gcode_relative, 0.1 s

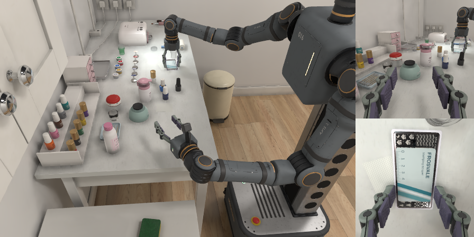R 524 -549 19, 1 0 -100, -100 -6 -1, 61. L 577 54 126, 42 -91 1, -91 -42 0, 56. Camera 594 742 746, -6 -75 -66, -100 8 1

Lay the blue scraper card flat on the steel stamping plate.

T1 G91 G1 X-1.1 Y0.5 Z14.5 A-0.3 B0.1 C0.0 S61.0
